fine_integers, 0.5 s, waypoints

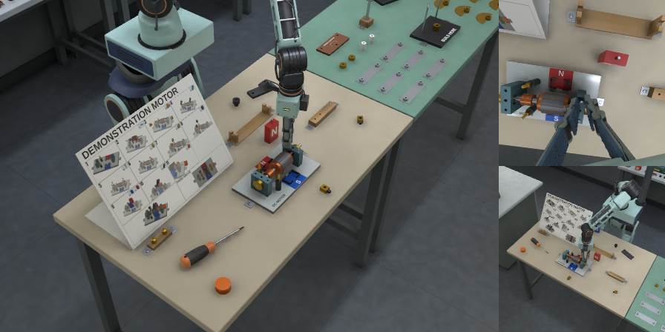R 517 -3 89, 0 0 -100, -41 91 0, 15. Base. Camera 1245 -1118 1301, -44 56 -71, 79 62 0
51731,-309,8884,-6518,30719,48,1527,0,0,0

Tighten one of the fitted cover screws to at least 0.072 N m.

51731,-309,8684,-22236,22226,103,1598,-3,-13,0
